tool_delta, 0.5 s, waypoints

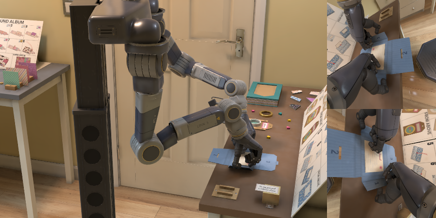R 281 846 1482, -8 95 -31, 81 25 54, 24, tips 15 20 106, 16 75 108, 6 44 74, -10 40 66, -21 39 60. L 280 854 1641, -2 99 12, -24 -12 96, 23, tips 16 -20 106, 16 -74 107, 6 -43 74, -10 -40 66, -21 -39 59. Base. Camera 857, 0 38 92, 100 1 0

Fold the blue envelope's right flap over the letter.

R491499507476522510499t505502500i500500499m501500500r500499500l500500499 L499500507497500500506t500500500i497486505m500500500r500500500l501500500 B500500500
